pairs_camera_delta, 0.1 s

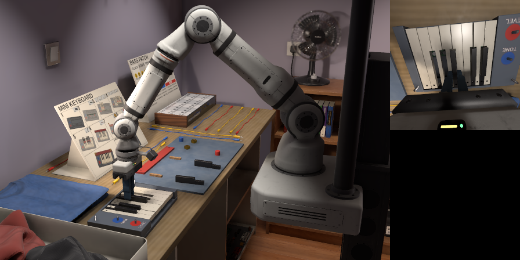R -205 200 1484, 0 95 32, -32 30 -90, 10. Base. Camera 718, 0 -95 -32

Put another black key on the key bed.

position x=+0 y=+4 z=+1 grip=-10 | base forward=+0 left=+0 turn_left=+0.0
